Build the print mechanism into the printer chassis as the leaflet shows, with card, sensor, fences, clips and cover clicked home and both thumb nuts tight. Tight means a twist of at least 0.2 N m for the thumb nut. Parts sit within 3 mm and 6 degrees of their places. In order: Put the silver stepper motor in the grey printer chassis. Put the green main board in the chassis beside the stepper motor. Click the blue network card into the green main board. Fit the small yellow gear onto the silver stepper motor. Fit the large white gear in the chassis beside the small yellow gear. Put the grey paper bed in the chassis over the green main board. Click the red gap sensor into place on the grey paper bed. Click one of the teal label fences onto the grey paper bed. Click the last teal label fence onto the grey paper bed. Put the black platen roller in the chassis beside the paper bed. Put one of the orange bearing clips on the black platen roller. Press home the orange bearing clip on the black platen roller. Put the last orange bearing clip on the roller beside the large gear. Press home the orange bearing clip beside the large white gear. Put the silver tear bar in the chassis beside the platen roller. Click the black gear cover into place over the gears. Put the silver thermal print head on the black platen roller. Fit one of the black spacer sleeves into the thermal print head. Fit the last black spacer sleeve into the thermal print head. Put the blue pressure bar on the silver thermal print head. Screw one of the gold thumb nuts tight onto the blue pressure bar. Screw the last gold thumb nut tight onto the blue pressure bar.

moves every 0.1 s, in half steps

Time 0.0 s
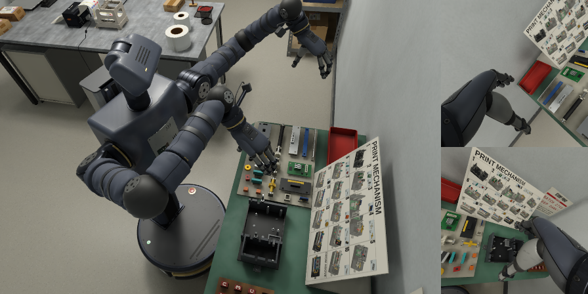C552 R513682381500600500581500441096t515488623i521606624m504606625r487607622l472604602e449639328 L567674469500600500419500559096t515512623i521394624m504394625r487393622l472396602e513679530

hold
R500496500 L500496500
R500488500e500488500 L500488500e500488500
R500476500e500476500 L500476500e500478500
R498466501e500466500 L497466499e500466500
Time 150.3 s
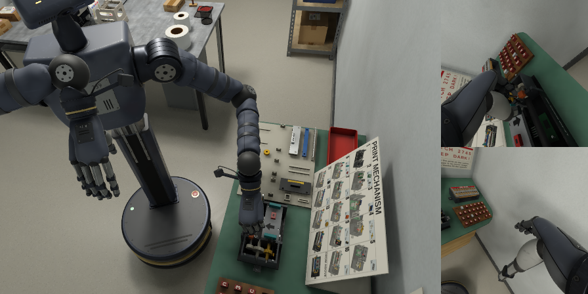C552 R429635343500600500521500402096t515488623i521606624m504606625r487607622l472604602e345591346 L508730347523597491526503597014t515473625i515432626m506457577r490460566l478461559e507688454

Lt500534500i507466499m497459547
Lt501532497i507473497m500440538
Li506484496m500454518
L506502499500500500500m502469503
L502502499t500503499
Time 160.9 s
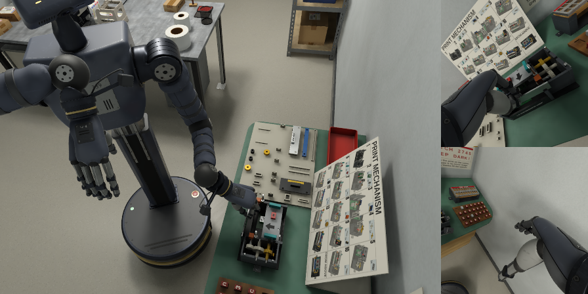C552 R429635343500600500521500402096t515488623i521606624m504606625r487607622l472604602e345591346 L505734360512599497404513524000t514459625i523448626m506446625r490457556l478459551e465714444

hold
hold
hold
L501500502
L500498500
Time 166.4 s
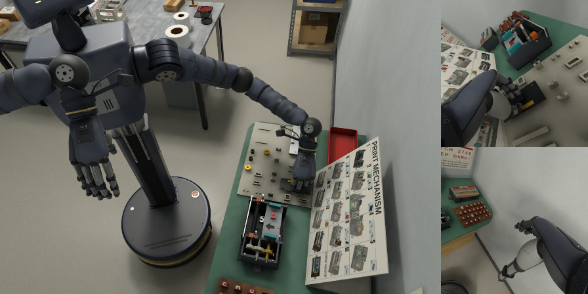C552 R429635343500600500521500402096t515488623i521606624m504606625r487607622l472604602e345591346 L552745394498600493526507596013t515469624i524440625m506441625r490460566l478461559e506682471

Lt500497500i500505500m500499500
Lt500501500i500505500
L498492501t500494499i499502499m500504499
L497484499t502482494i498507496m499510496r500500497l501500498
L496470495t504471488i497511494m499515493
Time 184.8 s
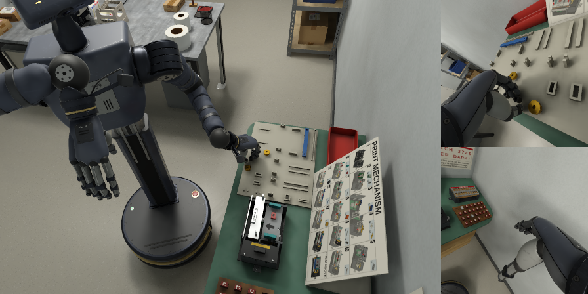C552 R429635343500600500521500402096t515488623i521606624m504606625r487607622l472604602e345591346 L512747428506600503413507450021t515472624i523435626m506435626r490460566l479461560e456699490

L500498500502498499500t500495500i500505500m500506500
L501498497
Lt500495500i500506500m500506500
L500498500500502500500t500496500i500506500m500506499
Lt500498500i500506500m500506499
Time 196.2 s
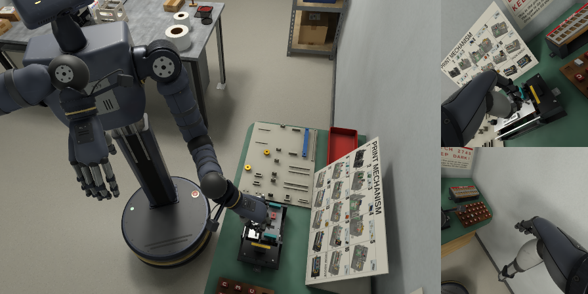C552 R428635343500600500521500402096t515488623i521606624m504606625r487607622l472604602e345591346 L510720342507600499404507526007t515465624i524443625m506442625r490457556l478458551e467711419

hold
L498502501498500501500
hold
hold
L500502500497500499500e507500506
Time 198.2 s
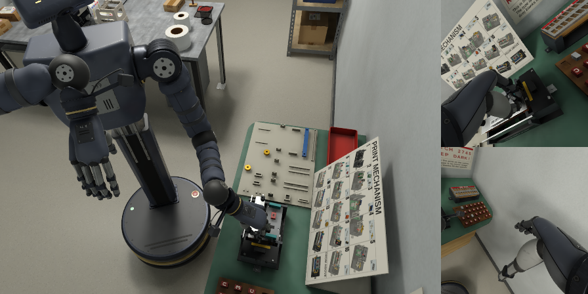C552 R429635343500600500521500402096t515488623i521606624m504606625r487607622l472604602e345591346 L510730342507600497404507526007t514465624i524444625m507442625r490457556l478458551e469711425

L500506500
hold
hold
Lt501488496i499506498m499506497
L500500500500498500500t500496499i500502499m500502499
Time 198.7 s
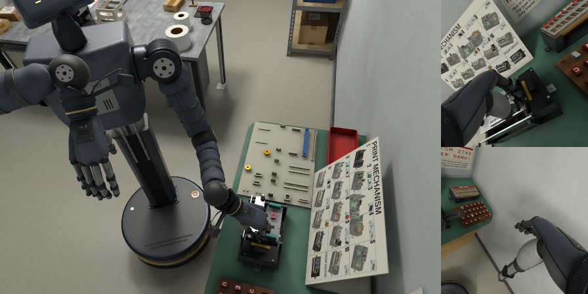C552 R429635343500600500521500402096t515488623i521606624m504606625r487607622l472604602e345591346 L510731342507600497404508526007t514465624i524443625m506442625r490457556l478458551e469711425

Lt500501500i500499500m500499500
L500498500500500500500t500502500i500498500m500498500
L500492500t500503500i499497500m500497500
L501484502t500504500i500496500m500496500
L504472509t501506500i500492500m500493500r500502504l500501504
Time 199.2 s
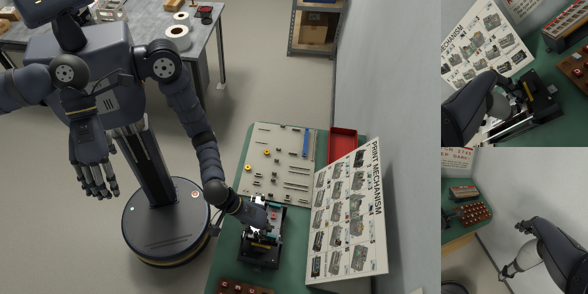C552 R429635343500600500521500402096t515488623i521606624m504606625r487607622l472604602e345591346 L510729342507600497404507526014t514469624i523440625m507439625r490457556l478458551e469711424

L511462519t501504500l500501503
L525464541r500502507l501502506
L537470562r500500504l500501503
L547480580r500500502l500500503
L553490590r500500502l500500502e528498577
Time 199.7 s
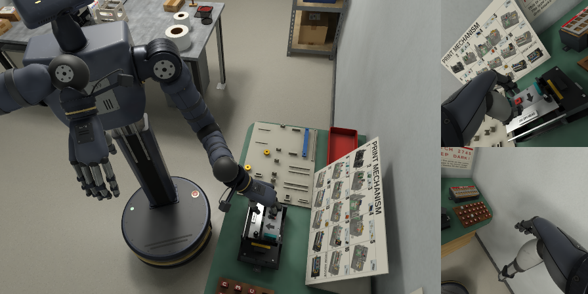C552 R429635343500600500521500402096t515488623i521606624m504606625r487607622l472604602e345591346 L519721357507600497404507526025t515473624i524433625m507433625r490459562l478460557e474711433

L554498592
L554502592r500500502
L552506593501500502500r500500502l501500501
L552508593
L554512592l500500501
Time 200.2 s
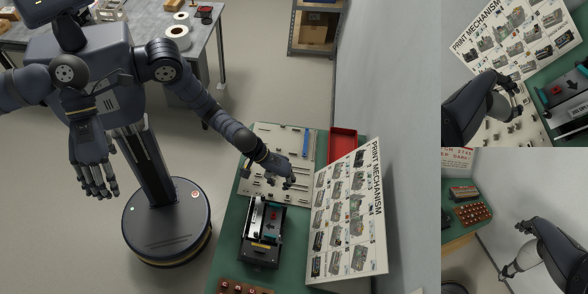C552 R429635343500600500521500402096t515488623i521606624m504606625r487607622l472604602e345591346 L534722383506600497404507526025t515473624i524433625m507433625r490459565l479461559e477709456

L555516594r500501501
L554518592
L554518592e492476569
L553520590
L553522590502500499500
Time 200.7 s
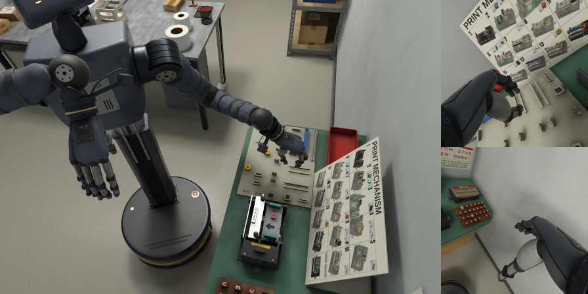C552 R429635343500600500521500402096t515488623i521606624m504606625r487607622l472604602e345591346 L547726405506600497404506526025t515473624i524433625m507433625r490460566l478461559e474703475

L552526591
L552528591
L552530591
L550532587
L548536584
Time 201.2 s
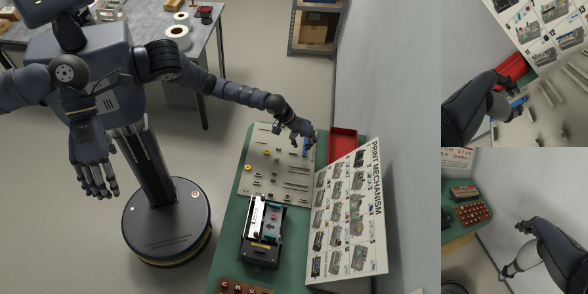C552 R429635343500600500521500402096t515488623i521606624m504606625r487607622l472604602e345591346 L561734430506600498404506526025t515473624i524433625m507433625r490460566l478461559e472697486

L546540578
L538540564
L528540547
L516536526
L505530511
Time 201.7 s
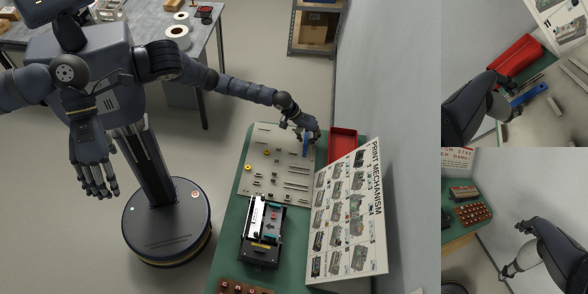C552 R429635343500600500521500402096t515488623i521606624m504606625r487607622l472604602e345591346 L571746446506600498404506526025t515473624i524433625m507433625r490460566l478461559e473694490

L501518502
hold
hold
hold
Lt500496500i500504500m500504500
L501498502
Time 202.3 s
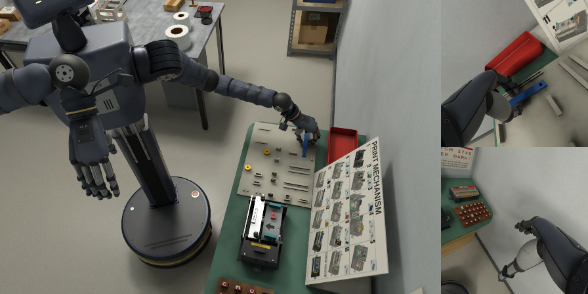C552 R429635343500600500521500402096t515488623i521606624m504606625r487607622l472604602e345591346 L571747446506600498404506526023t515472624i524434625m506434625r490460566l478461559e473695489

Li500504500m500504500
L500498500t500497500i500505500m500504500
Lm500504500
Lt500497500i500505500m500504500
Lt500502500i499500500m500505500
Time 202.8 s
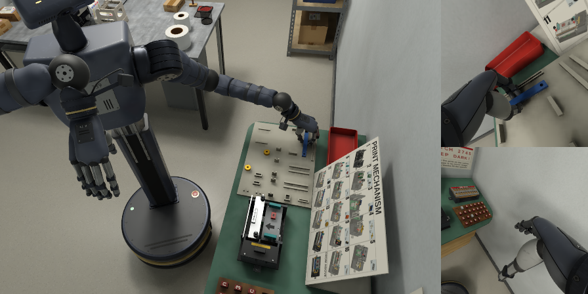C552 R429635343500600500521500402096t515488623i521606624m504606625r487607622l472604602e345591346 L571747446506600498404507526013t515469624i524440626m507440625r490460566l478461559e473695489

L500498500t500496499i499502499m500501499
L500492500t501488497i499505498m499504498r500500497l501500498
L497484499t502480493i499509497m499506496
L490476487t502481493i499509497m499508496r500500497l501499497
L481470471t502481493i498510496m500509496r500500497
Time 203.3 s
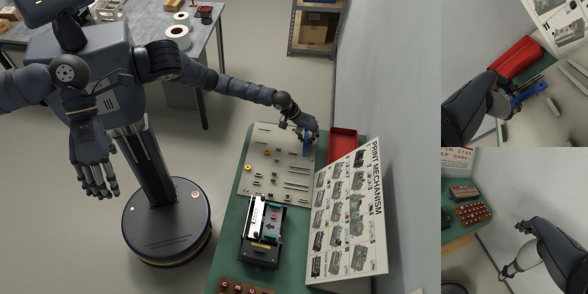C552 R429635343500600500521500402096t515488623i521606624m504606625r487607622l472604602e345591346 L570744445506600498404506526011t515466624i524441625m506440625r490460563l479460557e473694490

L469466450t502483494i498511496r500500497l500500498
L457466434r500500497l500500498
L450466422501500502500t502482494i499510497r500500497l500500498
L445464415
L443466412r500499497l500499498e500518471
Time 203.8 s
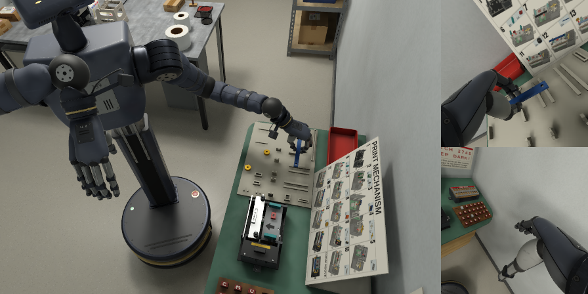C552 R429635343500600500521500402096t515488623i521606624m504606625r487607622l472604602e345591346 L557734424506600498404506526011t515467624i524441625m507441625r490460559l479460554e470699484

L443468412
L443468412
L442470410r499499499l500499498
L442472410
L442474410
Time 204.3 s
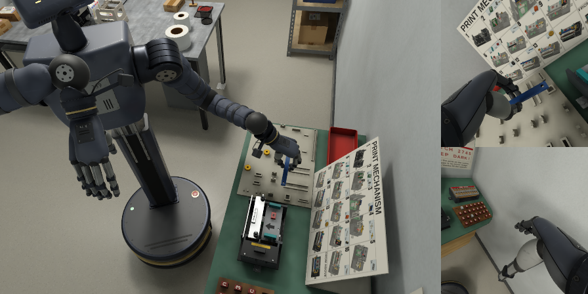C552 R429635343500600500521500402096t515488623i521606624m504606625r487607622l472604602e345591346 L541726400506600498404506526011t515467624i524441625m507441625r490459557l478458551e472705472

L441476408r500498499
L441476408
L442476410
L442480410
L442484410e506510421
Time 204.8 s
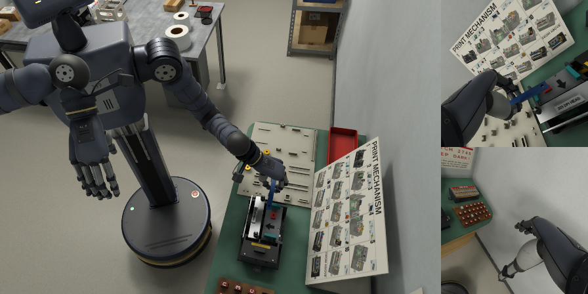C552 R429635343500600500521500402096t515488623i521606624m504606625r487607622l472604602e345591346 L525720374506600498404506526011t515467624i524441625m507441625r490457556l478458551e475710452

L445488415e503506424
L452494427
L460500439
L473512459
L486520478
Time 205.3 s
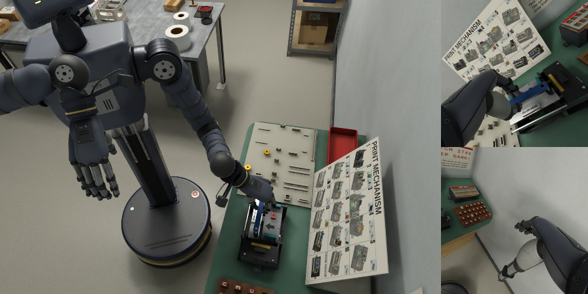C552 R429635343500600500521500402096t515488623i521606624m504606625r487607622l472604602e345591346 L515721358506600499404506526011t515467624i524441625m507441625r490457556l478458551e473712435

L495514494
hold
hold
hold
L498502501495498498500
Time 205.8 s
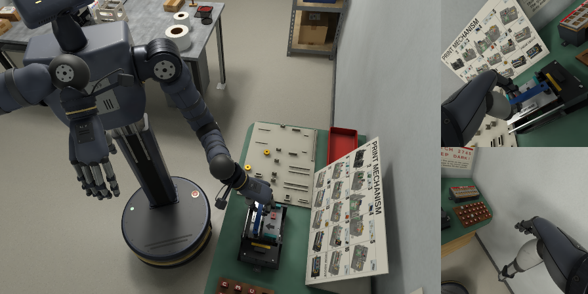C552 R429635343500600500521500402096t515488623i521606624m504606625r487607622l472604602e345591346 L514722358506600498404506526011t515467624i524441625m507441625r490457556l478458551e472712435

L499506503489494496500
hold
L501504502497498499500
L500508500
L500510500
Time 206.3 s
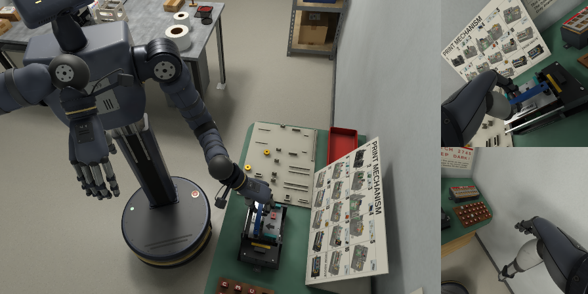C552 R429635343500600500521500402096t515488623i521606624m504606625r487607622l472604602e345591346 L514724358507600494403509523011t515467624i524441625m507441625r490457556l478458551e470713438

L500506500
Lt503482494i498511496m499508497
hold
hold
L500508500
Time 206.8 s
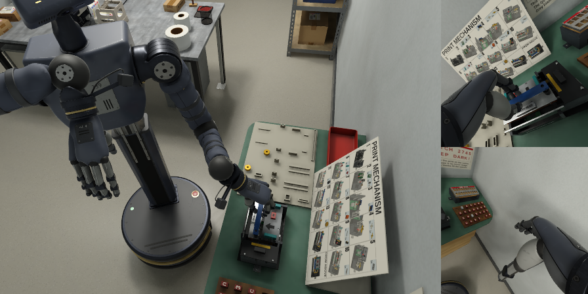C552 R429635343500600500521500402096t515488623i521606624m504606625r487607622l472604602e345591346 L515724358508600494403509523011t515467624i524442625m506441625r490457556l478458551e470713438

L500516500
L500518500
L500514500
hold
L498502501
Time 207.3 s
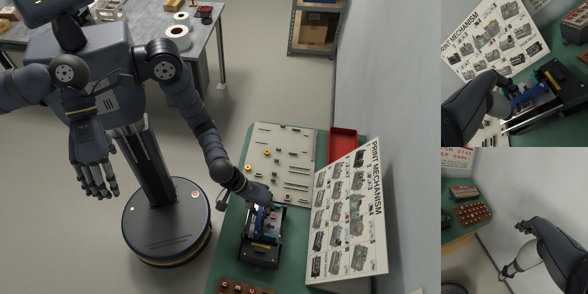C552 R429635343500600500521500402096t515488623i521606624m504606625r487607622l472604602e345591346 L515728358508600494403509523011t515467624i524442625m506441625r490457556l478458551e469713439

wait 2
Lt502491497i499505498m500504498
Lt500501500i500501500m500501500
Lt500502500i500499500m500499500
L500500500t500503500i500497500m500497500
L500494500t500504500i500496500m500496500
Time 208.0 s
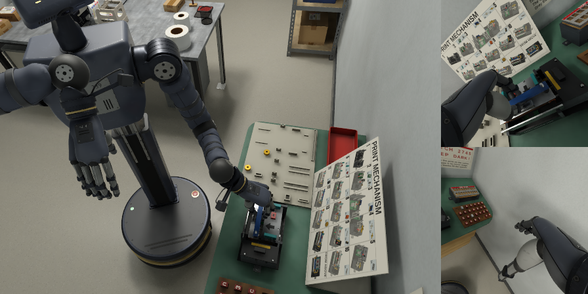C552 R429635343500600500521500402096t515488623i521606624m504606625r487607622l472604602e345591346 L515728358507600494403509523014t515469624i524440626m507439625r490457556l478458551e469713439

L500484500t500507501i500492500m500493500r500501502l500501501
L499470507t500504501i500494500r500500504l501503503
L498462521500498500500r500501504l500501504
L494466546500494500500r500502506l500501503e506498524
L493478573503492501500r500502505l500501506
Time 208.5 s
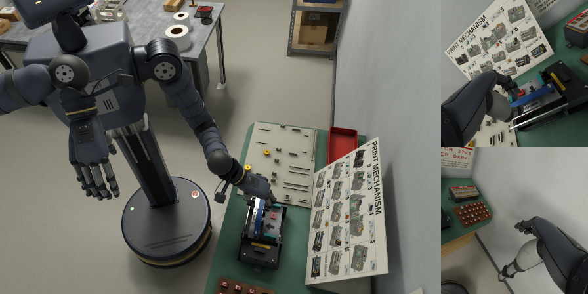C552 R429635343500600500521500402096t515488623i521606624m504606625r487607622l472604602e345591346 L514721363507600494403509521027t515474625i524432625m507432625r490458561l478460554e470713441

L492494594503490501500i499500500r500501504
L489508602503488501500
L488522604503488503500r500500502
L489530602503488503500e463482602
L490536599503488501500e482466616
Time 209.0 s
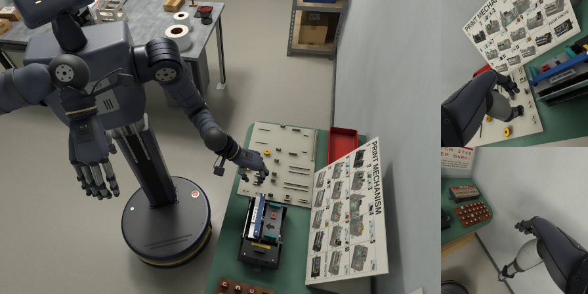C552 R429635343500600500521500402096t515488623i521606624m504606625r487607622l472604602e345591346 L511723387506600496401507512027t515474625i523432625m507432625r490460565l478461559e461711465

L489542597503490501500e482456616
L491548592503490501500e485446608
L491550583503490501500e477446591
L494550569503492501500e478454569
L494546551501494502500e495460553
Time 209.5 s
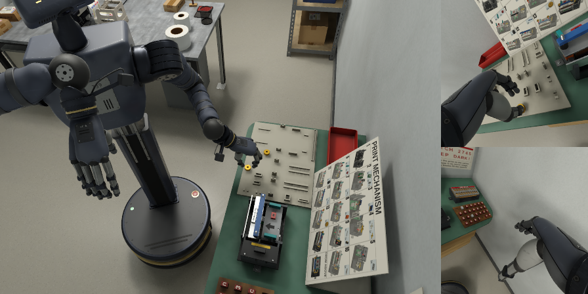C552 R429635344500600500521500402096t515488623i521606624m504606625r487607622l472604602e345591346 L509735412506600499400506502027t515474625i523432625m507432625r490460566l478461559e456698491

L495540528e503472531
L499534512
L500520504
hold
hold
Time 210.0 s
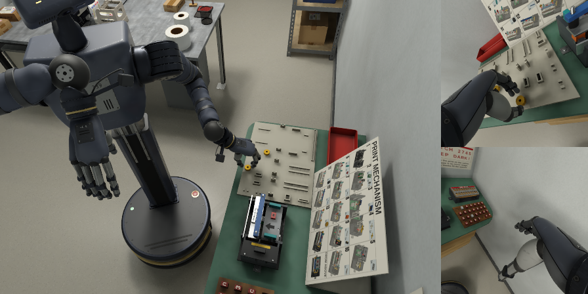C552 R429635343500600500521500402096t515488623i521606624m504606625r487607622l472604602e345591346 L508743418505600499400505501027t515474625i523432625m507432625r490460566l478461559e456694496

hold
L502502499503498501500
L502506499503496501500
L502514499
L500518500
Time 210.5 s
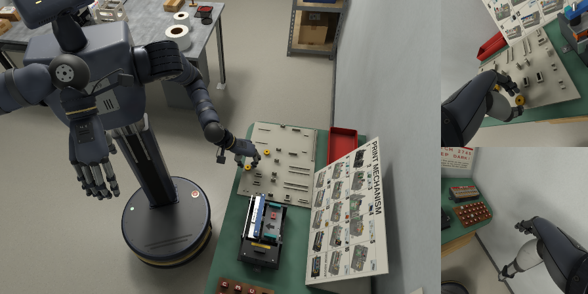C552 R429635343500600500521500402096t515488623i521606624m504606625r487607622l472604602e345591346 L508744418505600501400505499027t515474625i523432625m507432625r490460566l478461559e455695495

L500516500
L500512500
L500508500
hold
hold
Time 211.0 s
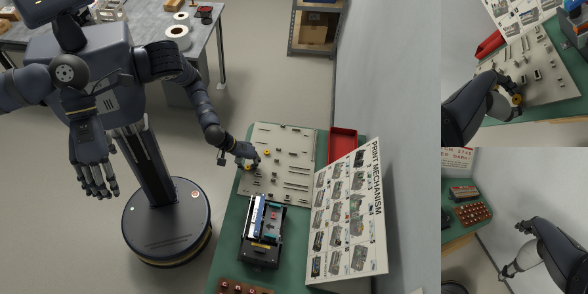C552 R429635343500600500521500402096t515488623i521606624m504606625r487607622l472604602e345591346 L508748418505600501400505499027t515474625i523432625m507432625r490460566l478461559e455696494

hold
Lt500494500i500505500m500505500
L498500501499500498500
Lt500494500i500505500m500505500
Lt500496499i500502499m500502499
Lt501490497i499505498m499505498r500500498l501499499
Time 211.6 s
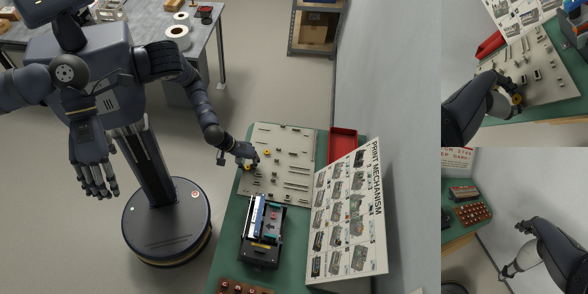C552 R429635343500600500521500402096t515488623i521606624m504606625r487607622l472604602e345591346 L508748418505600500400505499021t515471625i524435626m507435626r490460566l478461559e454696494

L500498500t501483494i499508497m499507496r500500497l501499497
L500492500t502481494i499509498m499508497
L499482498m500509497r500500497
L501474488t502483495r500500497l501500498
L505466478500498500500i498509497l501500498e521514479
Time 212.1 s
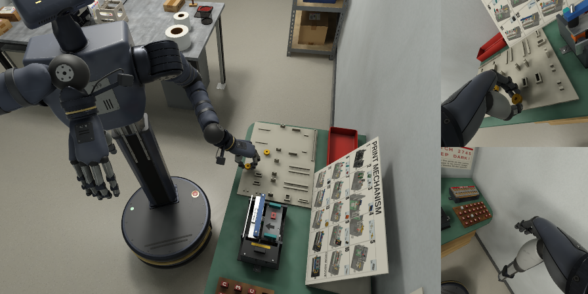C552 R429635343500600500521500402096t515488623i521606624m504606625r487607622l472604602e345591346 L508745417505600500400505499018t515469624i524436626m506436625r490460562l479460556e455696494

L511458460500494500500r500500497l500500498e532528459
L514452443500492500500l500500498e537540435
L516448429500490500500e541548411
L518446422501490502500r500499497l500499498e547548394
L520446417501488502500e550540381
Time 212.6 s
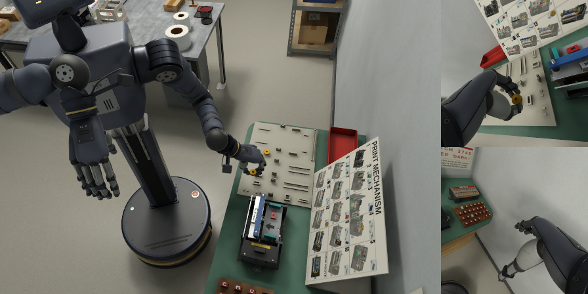C552 R429635343500600500521500402096t515488623i521606624m504606625r487607622l472604602e345591346 L512732401505600500401505491018t515469624i523436625m506436625r490460559l479460553e465706475

L519450415500488500500e548528378
L518454417500488500500r499499499l500499499e538520380
L518460422500488500500e509518378
L515470432500490500500e480516386
L511482442500494500500r500498499e469510406
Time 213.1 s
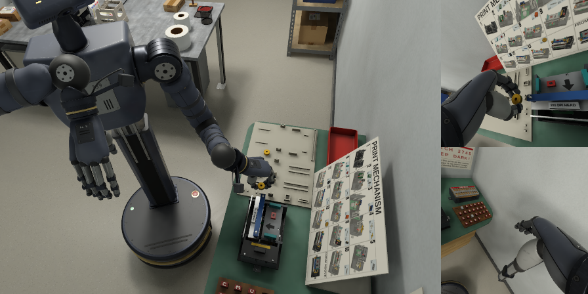C552 R429635343500600500521500402096t515488623i521606624m504606625r487607622l472604602e345591346 L517720379505600501402505480018t515469624i523436625m506436625r490458556l478458551e471713442

L506496460500496500500e479504444
L504508479e489502476
L503510492499498498500e496502495
hold
hold
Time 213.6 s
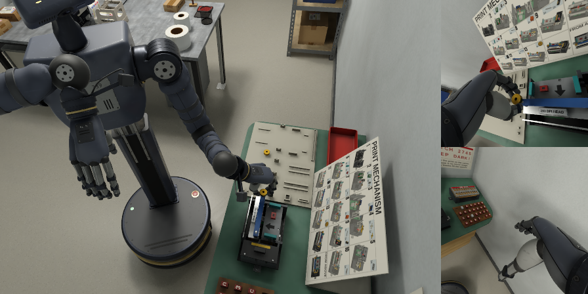C552 R429635343500600500521500402096t515488623i521606624m504606625r487607622l472604602e345591346 L518721373505600501403505478018t515469624i523436625m506436625r490457556l478458551e468713434

hold
L497502499
L500504500498500501500
L500506500
L500504500
